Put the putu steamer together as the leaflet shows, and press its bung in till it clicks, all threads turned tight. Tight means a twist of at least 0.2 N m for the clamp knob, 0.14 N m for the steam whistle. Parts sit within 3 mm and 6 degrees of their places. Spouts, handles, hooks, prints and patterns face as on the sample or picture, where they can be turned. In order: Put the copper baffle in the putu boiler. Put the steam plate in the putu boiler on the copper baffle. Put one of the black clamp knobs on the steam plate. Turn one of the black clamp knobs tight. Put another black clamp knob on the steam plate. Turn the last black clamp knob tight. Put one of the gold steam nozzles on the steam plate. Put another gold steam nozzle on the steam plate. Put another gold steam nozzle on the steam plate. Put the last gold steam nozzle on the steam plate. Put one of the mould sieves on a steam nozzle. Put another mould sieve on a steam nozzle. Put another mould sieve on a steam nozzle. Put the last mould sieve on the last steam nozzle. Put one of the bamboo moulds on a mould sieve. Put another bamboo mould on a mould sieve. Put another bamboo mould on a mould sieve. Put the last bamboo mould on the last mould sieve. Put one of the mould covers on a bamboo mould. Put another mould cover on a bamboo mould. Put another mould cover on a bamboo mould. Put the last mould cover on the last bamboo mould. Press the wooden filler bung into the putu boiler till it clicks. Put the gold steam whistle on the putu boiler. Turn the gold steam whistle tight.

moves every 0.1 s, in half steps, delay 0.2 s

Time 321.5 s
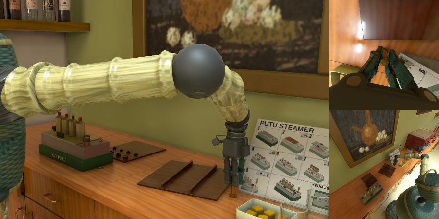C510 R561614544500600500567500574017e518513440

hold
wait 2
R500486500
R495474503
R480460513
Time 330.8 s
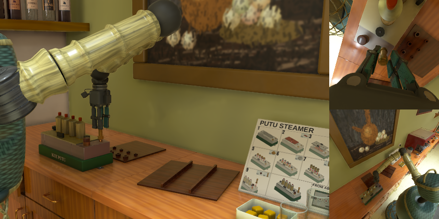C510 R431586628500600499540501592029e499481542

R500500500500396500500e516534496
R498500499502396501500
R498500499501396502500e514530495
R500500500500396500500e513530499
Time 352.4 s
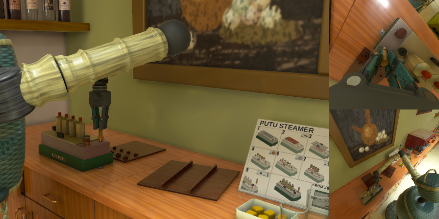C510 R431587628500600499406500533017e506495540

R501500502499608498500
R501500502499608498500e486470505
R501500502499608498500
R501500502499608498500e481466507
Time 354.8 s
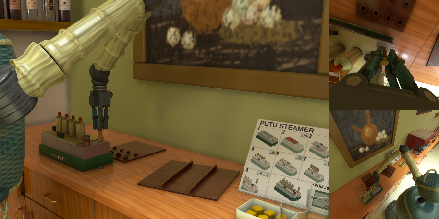C510 R431587628499600499574500433017e484461545

hold
hold
R500500500500500500500
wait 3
R499500502500498500512
R499500502501482498500
R501500502502458499500
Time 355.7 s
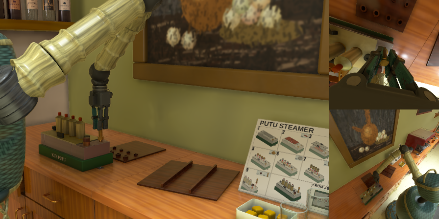C510 R431587628499600499574500433017e484461545

R499500502502428501500e531536492
R500500500499406502500
R502502501500398500500e540548492
R500500500502396501500
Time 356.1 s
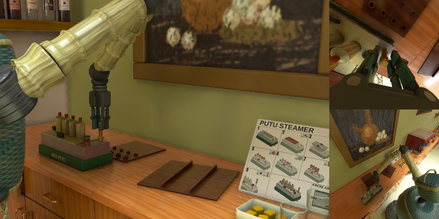C510 R431587628500600500591500460029e487464544

R498500499500394500500e531544494
R498500499500396500500
R500502500500396500500e526540495
R500500500501396502500
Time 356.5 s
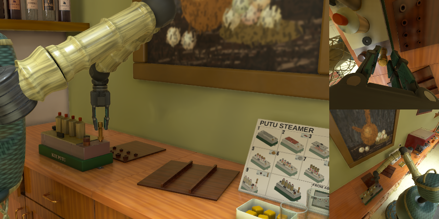C510 R431587628500600500593500536029e495474543

R500500500501394502500e522538494
R500500500500394500500e519538497
R499500502500396500500
R498500501502396501500e516532496
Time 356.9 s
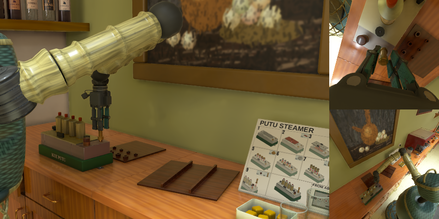C510 R431587628500600500540501592029e500482542

R498500499502394501500
R501500498500394500500e513530497
R500500500500396500500
R499502502501396502500e511530499
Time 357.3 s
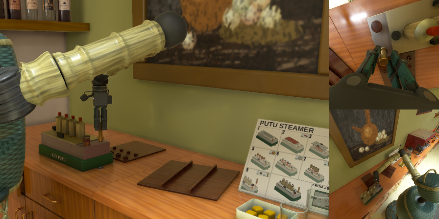C510 R431587628500600500462500593029e504489541

R499498502502396501500e514532495
R501500498500394500500
R498500499500394500500e508524500
R498500499500398500500
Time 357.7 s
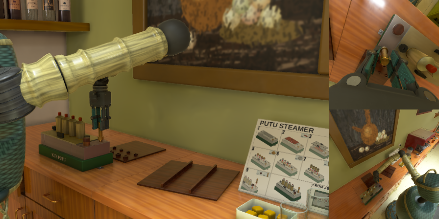C510 R431587628500600500408500539029e506496540

R498500499500418500500e507520498
R500500500500446500483
R500500500499492502500
R499498502500534500500
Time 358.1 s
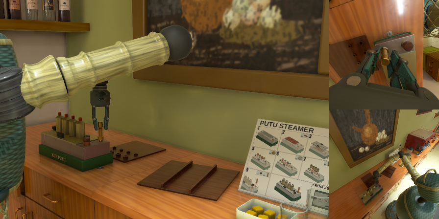C510 R431587628500600500406500467029e508500540

R501498502500570500500e496486499
R501498502500594500500e496484499
R501498502501602498494e494478500
R501498502501604498500
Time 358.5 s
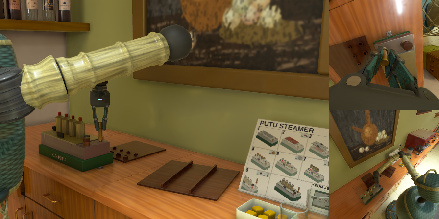C510 R431587628500600499403500476017e507499540

R501498502499602498500e488474505
R501498502499602498500
R501498502500594500500e489476503
R501498502500580500500
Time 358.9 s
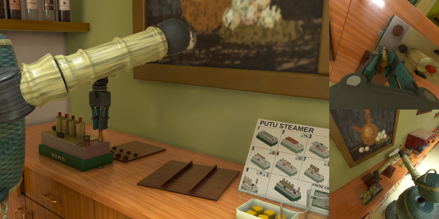C510 R431587628500600500417500556017e506494541

R501498502498572499500e491480504
R501498502499568498500
R500500500500482500500e500502500
hold
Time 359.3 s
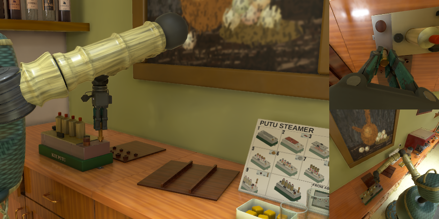C510 R431587628500600500465500594017e504489541

hold
hold
hold
R499500502500508500490
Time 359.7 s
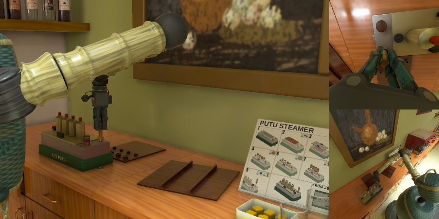C510 R431587628500600500457500590017e504489541

R499500502500516500500
R499500502500526500500
R499500502500532500500e498496501
R500500500500528500500
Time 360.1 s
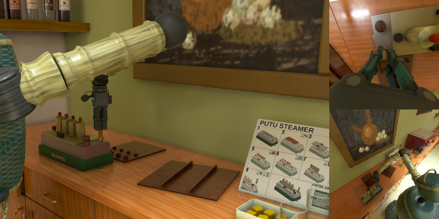C510 R431587628500600500462500593017e503489541

R500500500500522500500
hold
hold
hold
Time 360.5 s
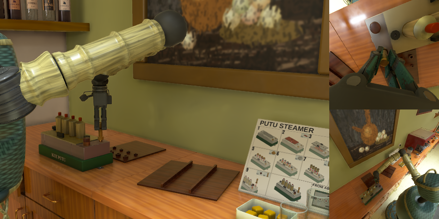C510 R431587628500600500480500598017e503487541

R499500502500502500513
hold
hold
hold
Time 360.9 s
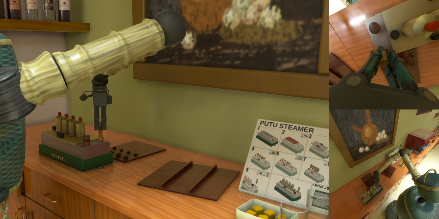C510 R431587628500600500482500598023e503487541

hold
hold
R500488500
R500472500
R499448498e498478483
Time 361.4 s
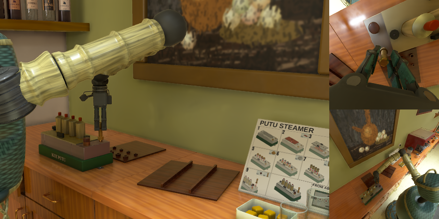C510 R431587628500600500482500598030e503487541

R500428494500500500540e501472473
R504416476e504462457
R505410458e506456441
R506418441e509460432
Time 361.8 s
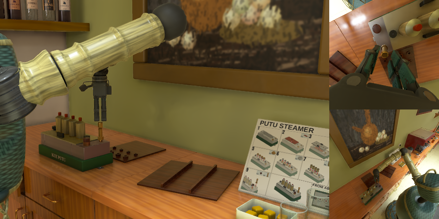C510 R431577627500600500482500598033e503483537

R506430440e509466432
R507450452e507476446
R504468470e505488466
R501486488
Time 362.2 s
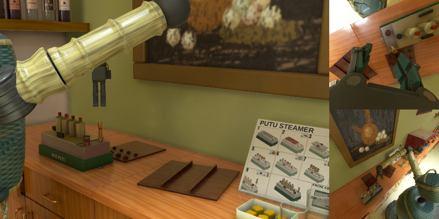C510 R433557615500600501482499598070e505474523

R501496498
hold
R498500499
hold
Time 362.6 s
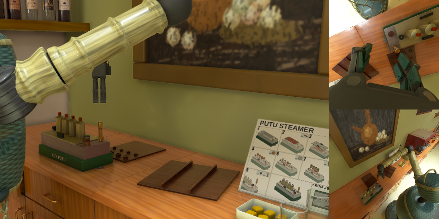C510 R433554612500600500482500598070e505472519

hold
hold
hold
hold
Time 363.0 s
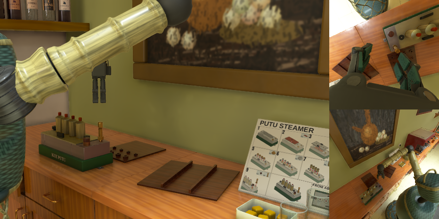C510 R433555612500600500482500598070e505472519

hold
hold
hold
hold
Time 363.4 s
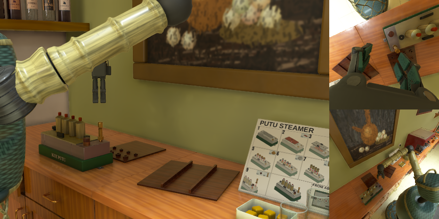C510 R433555612500600500482500598070e505472519

done
